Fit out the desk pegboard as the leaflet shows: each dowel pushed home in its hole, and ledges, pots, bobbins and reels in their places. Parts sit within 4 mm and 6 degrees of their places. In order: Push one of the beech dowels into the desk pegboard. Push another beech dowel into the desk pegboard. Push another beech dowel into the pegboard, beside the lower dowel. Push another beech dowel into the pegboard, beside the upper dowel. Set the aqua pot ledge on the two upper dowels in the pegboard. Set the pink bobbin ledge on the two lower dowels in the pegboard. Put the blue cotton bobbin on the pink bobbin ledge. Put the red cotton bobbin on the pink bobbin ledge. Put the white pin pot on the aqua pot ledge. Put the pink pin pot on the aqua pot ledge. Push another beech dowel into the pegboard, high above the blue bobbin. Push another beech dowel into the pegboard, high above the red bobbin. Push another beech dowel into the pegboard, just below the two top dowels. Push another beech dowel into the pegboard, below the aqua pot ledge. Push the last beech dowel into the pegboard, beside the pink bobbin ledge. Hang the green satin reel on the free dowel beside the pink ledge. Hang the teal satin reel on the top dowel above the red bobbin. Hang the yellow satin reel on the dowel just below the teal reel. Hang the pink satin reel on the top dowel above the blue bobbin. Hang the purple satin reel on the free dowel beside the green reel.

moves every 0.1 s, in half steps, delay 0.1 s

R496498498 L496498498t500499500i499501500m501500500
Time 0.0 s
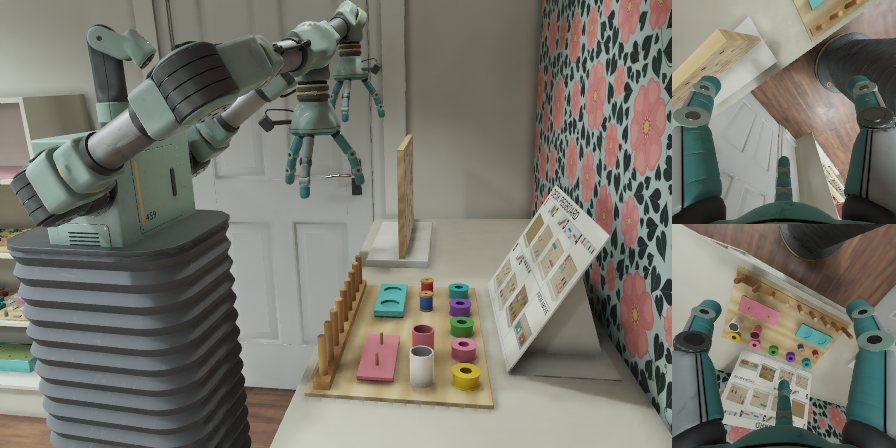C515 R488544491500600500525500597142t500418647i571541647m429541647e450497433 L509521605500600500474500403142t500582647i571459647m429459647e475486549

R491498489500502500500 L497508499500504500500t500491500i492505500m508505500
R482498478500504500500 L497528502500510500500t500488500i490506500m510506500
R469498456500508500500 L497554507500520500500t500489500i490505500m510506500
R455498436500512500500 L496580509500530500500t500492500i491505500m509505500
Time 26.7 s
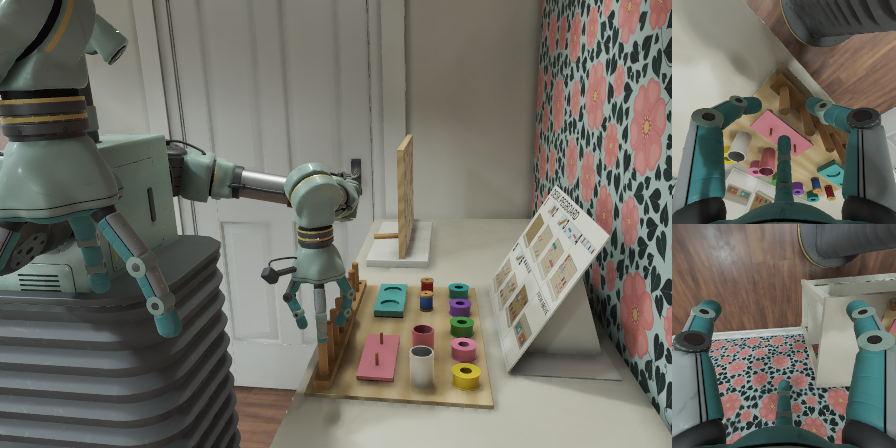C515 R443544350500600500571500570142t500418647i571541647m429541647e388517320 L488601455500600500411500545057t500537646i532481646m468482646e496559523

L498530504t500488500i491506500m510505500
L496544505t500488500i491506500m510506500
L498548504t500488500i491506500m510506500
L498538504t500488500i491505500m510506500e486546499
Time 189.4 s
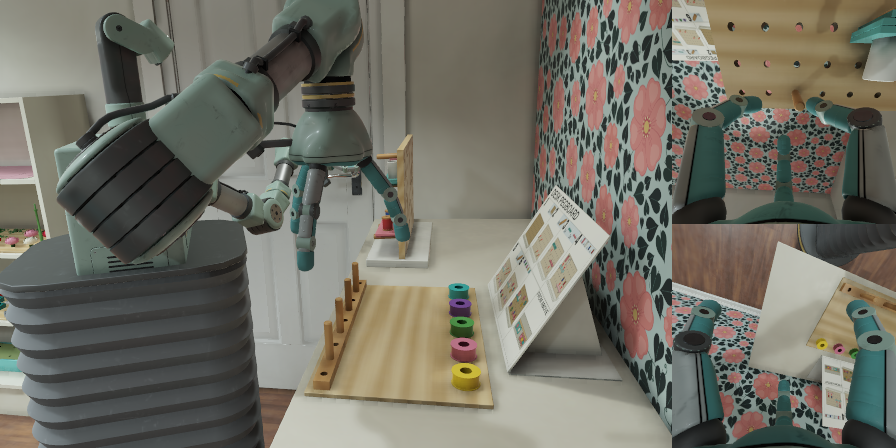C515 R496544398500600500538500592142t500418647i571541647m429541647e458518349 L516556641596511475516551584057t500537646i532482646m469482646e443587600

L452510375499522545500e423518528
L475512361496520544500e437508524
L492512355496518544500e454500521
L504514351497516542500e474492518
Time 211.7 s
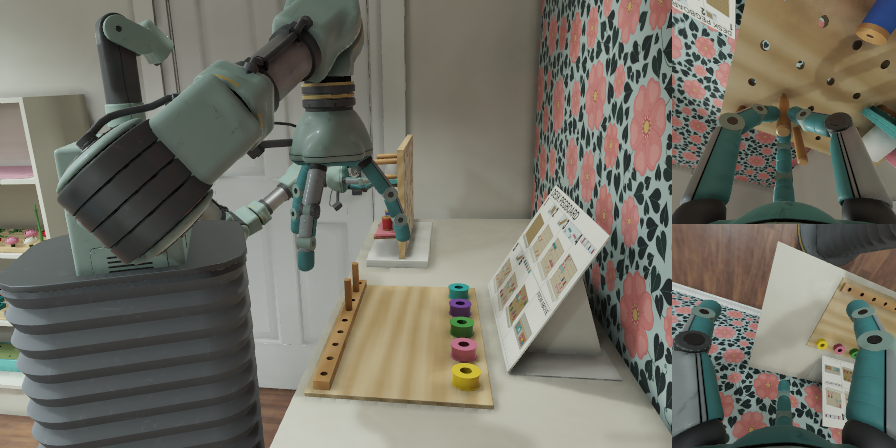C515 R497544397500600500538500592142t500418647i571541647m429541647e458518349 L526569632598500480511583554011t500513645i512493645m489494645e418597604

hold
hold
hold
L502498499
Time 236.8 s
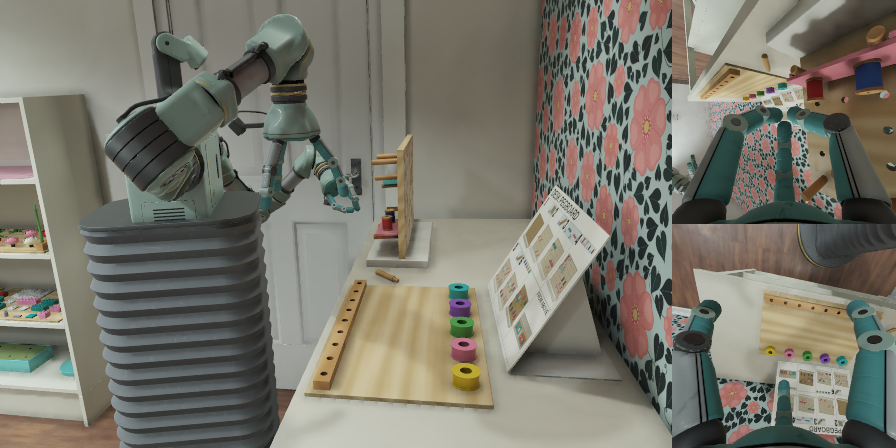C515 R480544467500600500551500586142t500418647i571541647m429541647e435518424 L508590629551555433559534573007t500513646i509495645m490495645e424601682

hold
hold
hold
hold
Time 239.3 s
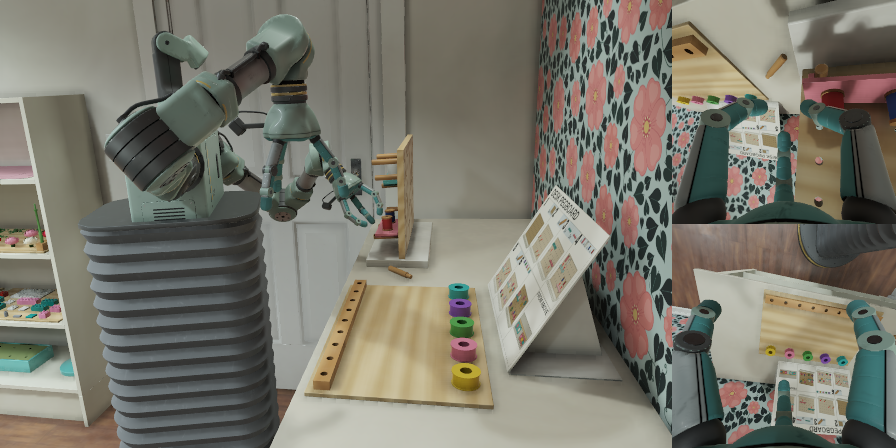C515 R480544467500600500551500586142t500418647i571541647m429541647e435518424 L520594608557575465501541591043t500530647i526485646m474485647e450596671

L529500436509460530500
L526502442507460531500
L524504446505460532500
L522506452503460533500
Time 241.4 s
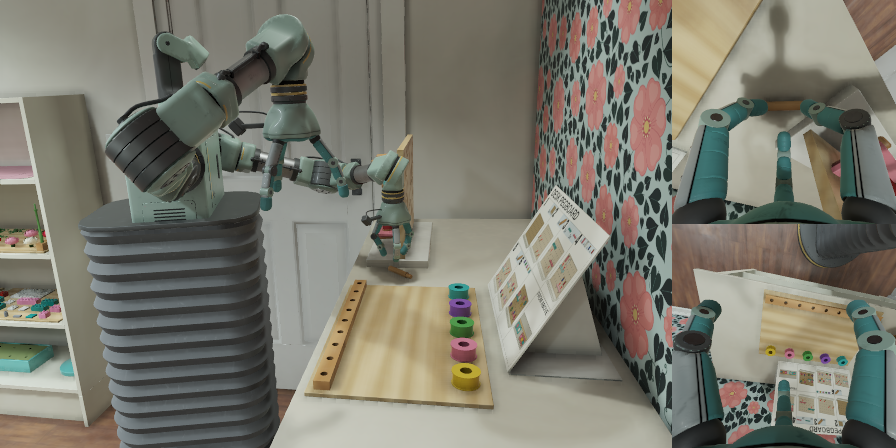C515 R480544467500600500551500586142t500418647i571541647m429541647e435518424 L534614588501600507411498546043t500530647i526485646m474485647e487567636

hold
hold
L498496504
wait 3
L498508508
L498520513
L500534519e486534499
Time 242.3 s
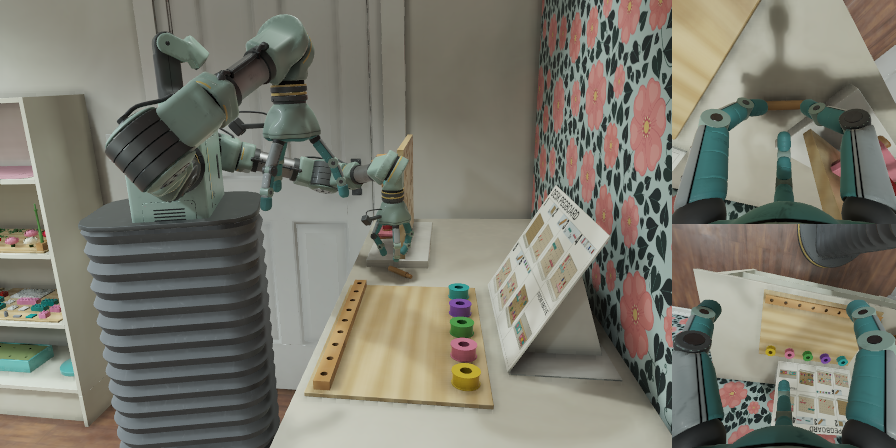C515 R480544467500600500551500586142t500418647i571541647m429541647e435518424 L534614589501600507411498546043t500530647i526485646m474485647e487567637

L499540522e484538500
L499542522e483540499
L499542517
L499538510
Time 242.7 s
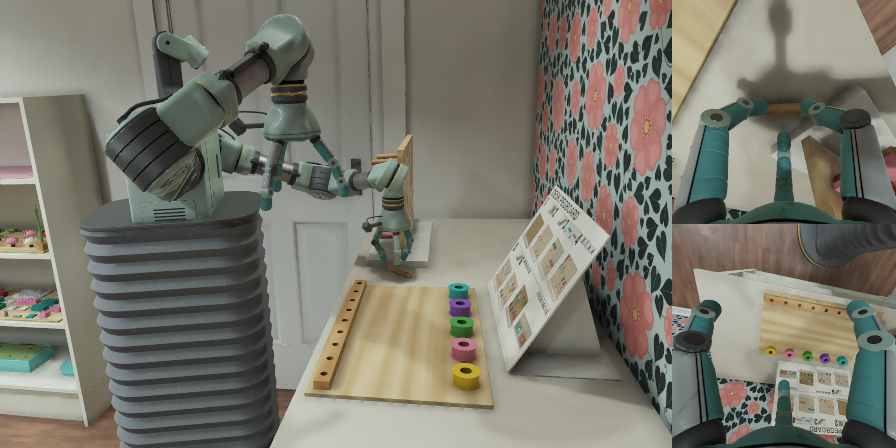C515 R480544467500600500551500586142t500418647i571541647m429541647e435518424 L534621592501600507411498546043t500530647i526485646m474485647e484573637

L499532505
L498524504499500498500
L497516502
hold
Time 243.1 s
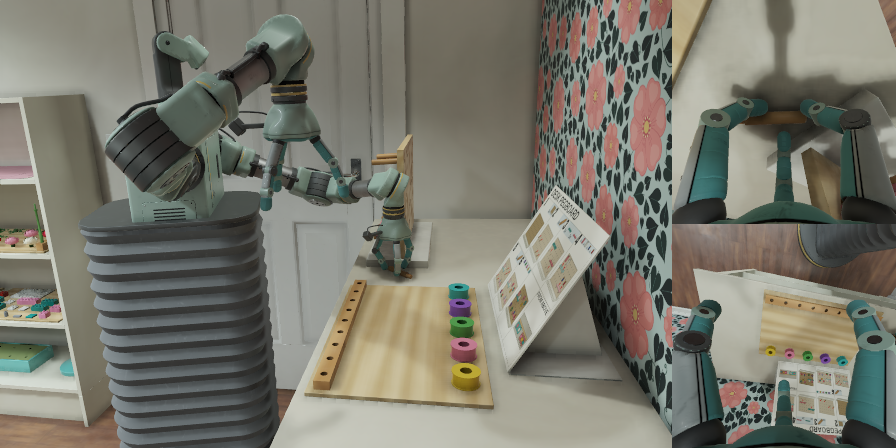C515 R480544467500600500551500586142t500418647i571541647m429541647e435518424 L534627593501600507411498546043t500530647i526485646m474485647e483577637

L498502504
Li500499501
hold
hold
L498502504498500501500t500491500i494503501m507504500
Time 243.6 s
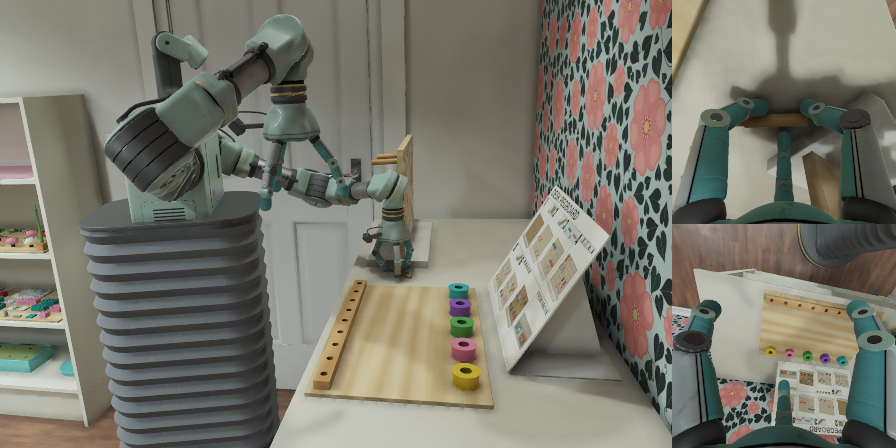C515 R479544467500600500551500586142t500418647i571541647m429541647e435518424 L534627593502600506411499546043t500530647i526486646m474485647e482578637

Lt500487500i490505501m510506500
L496502505497498502500t500487500i489505500m511506500
L496502505498498501500t500494500i493503500m505503500
Li495503500m501500500
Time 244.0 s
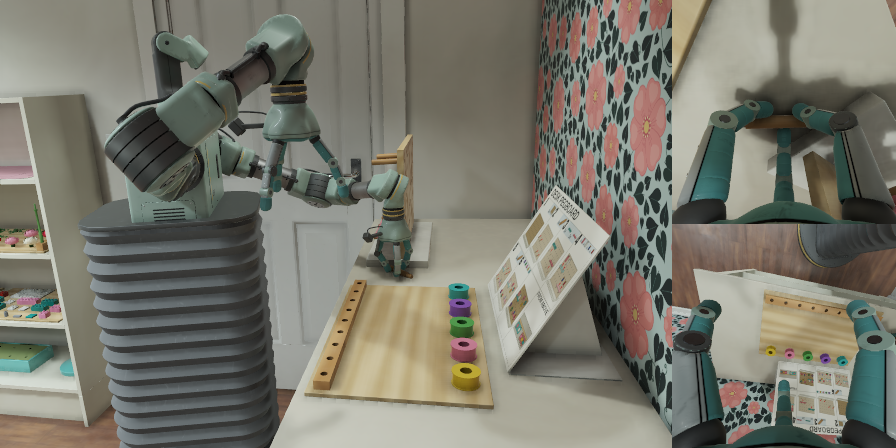C515 R480544467500600500551500586142t500418647i571541647m429541647e435518424 L535627593501600505411499546024t500518647i519490647m482490647e482578637

Lt500496498i496502498m505504497
Lt500491496i491505495m512507494
Lt500487494i486507492m517511491
Lt500488494i487505493m518512490
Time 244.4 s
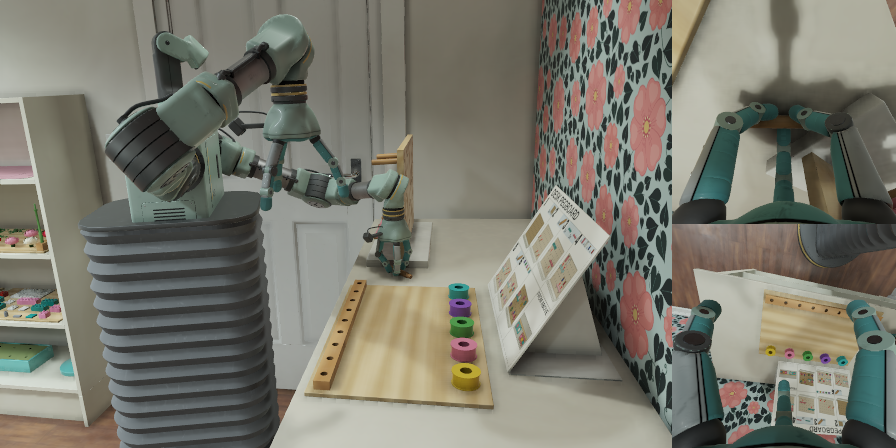C515 R480544467500600500551500586142t500418647i571541647m429541647e435518424 L534628593501600504411499545019t500516647i515492646m483490647e482578638

Li490501496m518513489
Li495497499m516513490
Lm516514490
L498496501i495496499
L498492501i495495499m516515490
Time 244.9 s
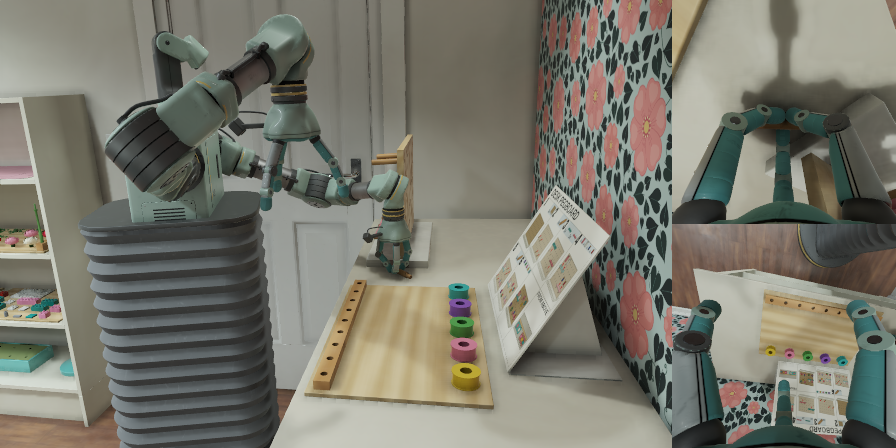C515 R480544467500600500551500586142t500418647i571541647m429541647e435518424 L534628593501600505411499545010t500511645i509498642m484489647e482578638

L498486501
L497478499502500499500i495494500m515516490
L496472498503500498500t499493496i495494500
L496466493506500499500
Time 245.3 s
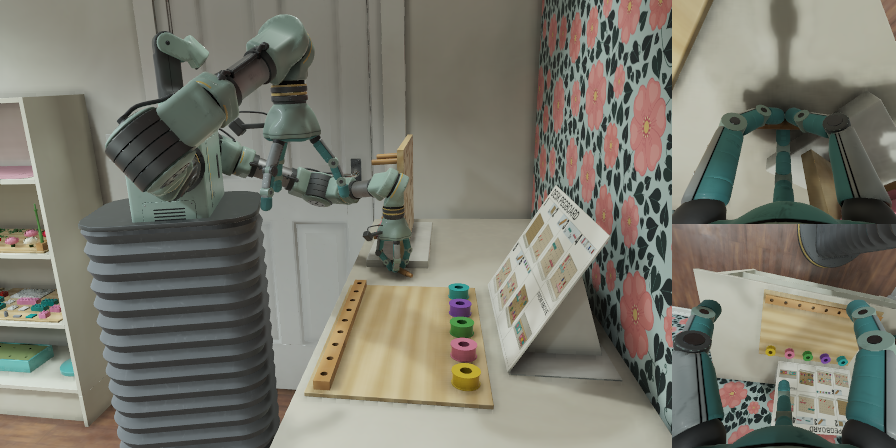C515 R480544467500600500551500586142t500418647i571541647m429541647e435518424 L534626593501600505411499545010t500511644i509497643m483489647e482577638

L495464491508502498500i493503496m517510491
L495466491508500498500t500493497i494502497m517510491
L496474493506500499500t500494497
L496484498m515511492
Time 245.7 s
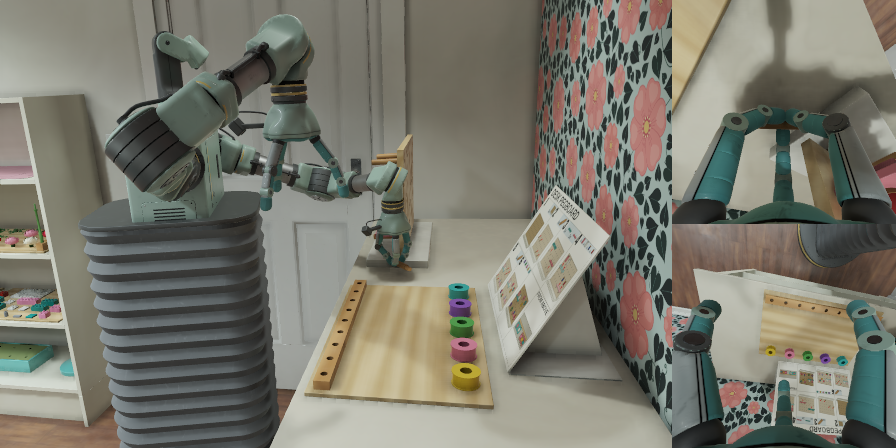C515 R480544467500600500551500586142t500418647i571541647m429541647e435518424 L534621591503600509411498545009t500509644i508498642m483489647e484573637

Lt500496498i495499498
Lm514511492
Li496498499m513510493
Lt500497499
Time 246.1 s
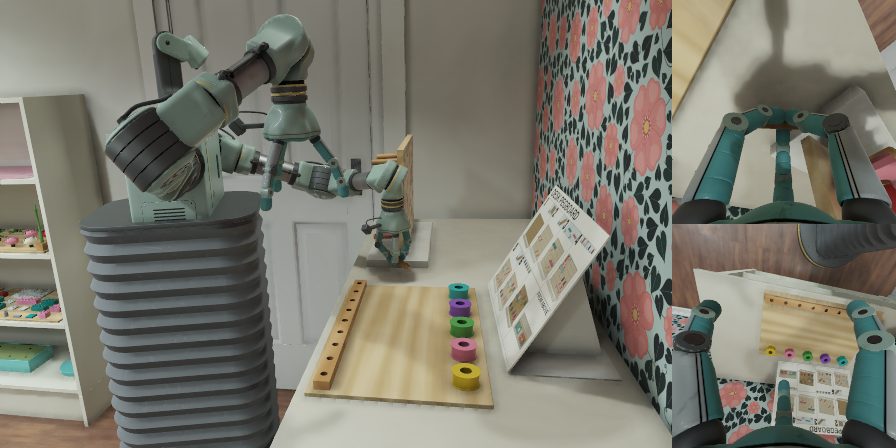C515 R480544467500600500551500586142t500418647i571541647m429541647e435518424 L534620591502599510411497545009t500510644i508498642m483489647e485572637

L497494502
L486476504500496500500i496497499m512510493
L473450505499492498500i497497499
L457420510498486497500t500497499i497496500m511509494
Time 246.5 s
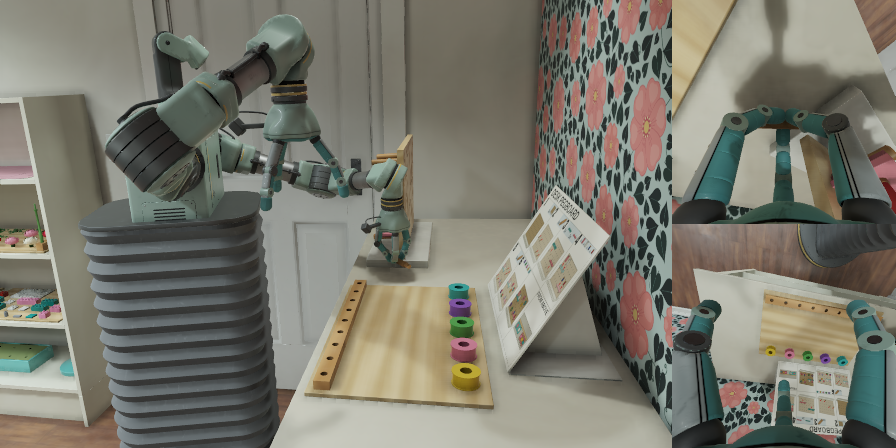C515 R480544467500600500551500586142t500418647i571541647m429541647e435518424 L533618591502599510410497544010t500510644i508498642m483489647e485571637

L442398516498480497500t500498499i498496500e508422556
L433386529494476494500m510509495e499414573
L426384540490472492500
L424390555486470488500i498496500
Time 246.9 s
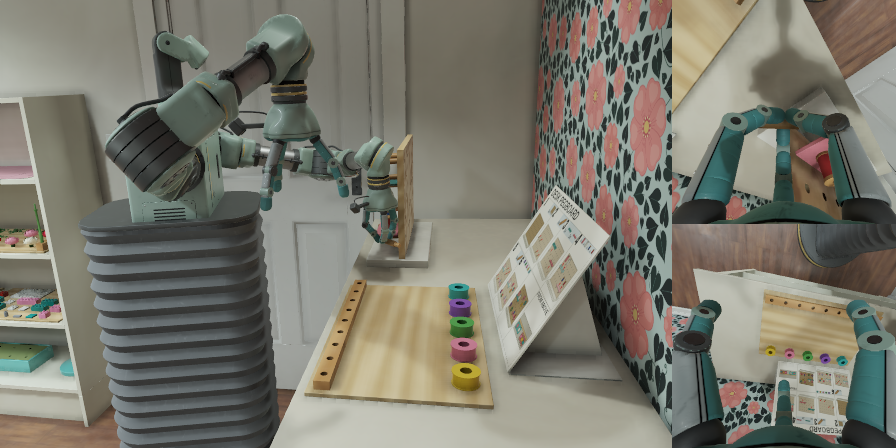C515 R480544467500600500551500586142t500418647i571541647m429541647e435518424 L525603594505600509406501535010t500510644i509497643m483489647e486560646

L423398570483468487500
L426410587484466489500e441438619
L431418602483464491500e429448618
L440428613486462499500e421454613
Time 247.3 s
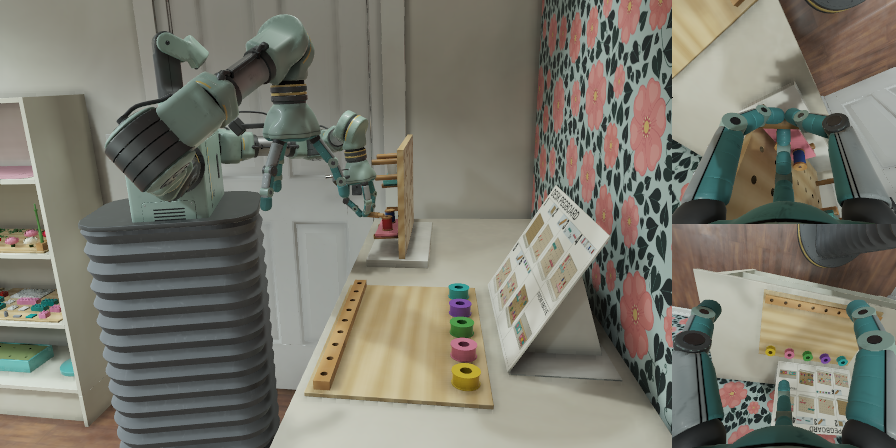C515 R480544467500600500551500586142t500418647i571541647m429541647e435518424 L513587605511599501402511517011t500510644i509497643m482489648e481547664

L449434622489462504500e416452602
L462436628493462511500e419448586
L475434629498464515500e427444569
L494434630501466521500e443440548
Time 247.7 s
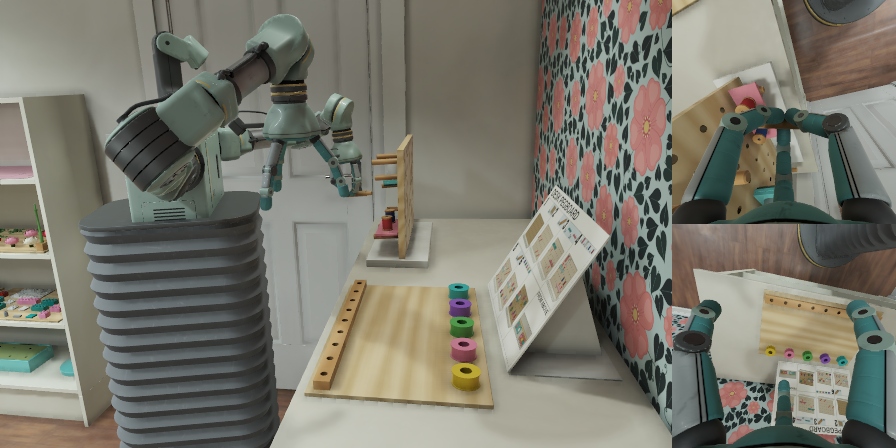C515 R480544467500600500551500586142t500418647i571541647m429541647e435518424 L507577622510599498401510498011t500510644i509497643m482489648e467539682

L510434625503466521500e456432531
L532432616504468519500e477426509
L550432603506470513500e491424493
L565436585504474507500e510434478
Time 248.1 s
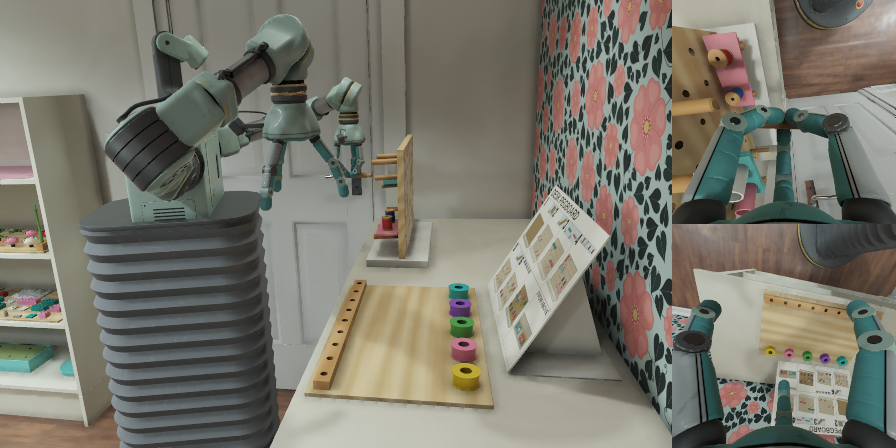C515 R480544467500600500551500586142t500418647i571541647m429541647e435518424 L508566644498600500403498477011t500510644i509497643m482489648e459528689

L575442567502476503500m511507494
L581450549502480499500
L582460535502484499500
L572470522503488498500
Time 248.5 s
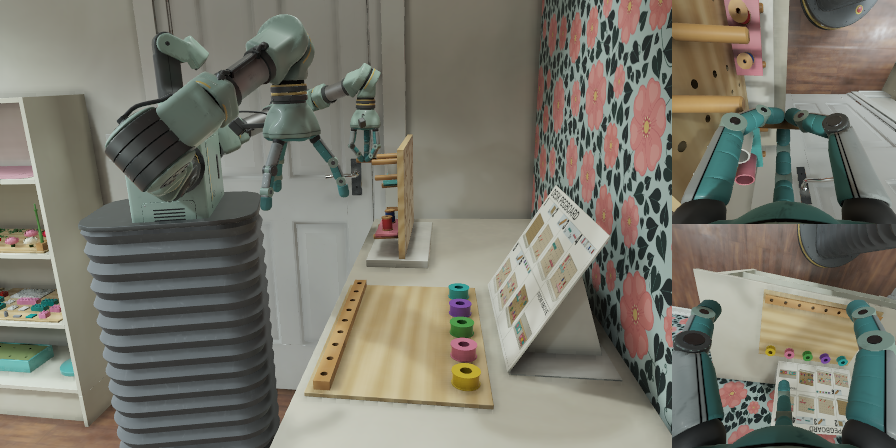C515 R480544467500600500551500586142t500418647i571541647m429541647e435518424 L519558654496600500406496465011t500510644i509497643m483489647e461518685

L557478513502492499500i496497499m512509494
L535486507t500497499
hold
hold
